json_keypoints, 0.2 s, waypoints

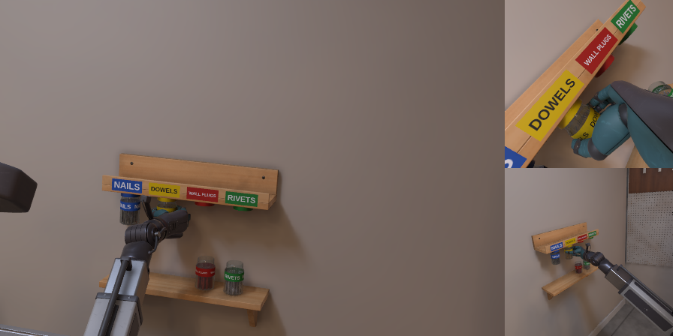R 749 77 1127, 84 54 0, 54 -84 0, 50, tips 16 12 123, 22 76 123, 4 77 123, -12 77 119, -27 75 108. Base. Camera -980 -524 1588, 96 20 -17, 22 -97 7
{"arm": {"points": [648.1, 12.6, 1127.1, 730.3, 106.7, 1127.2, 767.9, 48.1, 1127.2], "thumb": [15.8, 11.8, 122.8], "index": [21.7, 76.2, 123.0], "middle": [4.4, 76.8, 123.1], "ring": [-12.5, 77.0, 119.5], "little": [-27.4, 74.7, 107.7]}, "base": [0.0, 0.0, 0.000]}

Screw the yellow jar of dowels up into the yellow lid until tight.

{"arm": {"points": [669.1, -11.5, 1127.5, 731.4, 94.7, 1127.5, 771.3, 57.1, 1127.6], "thumb": [16.2, 33.9, 118.5], "index": [20.3, 63.3, 122.1], "middle": [4.7, 70.2, 121.8], "ring": [-12.5, 74.8, 119.3], "little": [-27.8, 73.9, 107.7]}, "base": [0.1, 0.0, 0.000]}
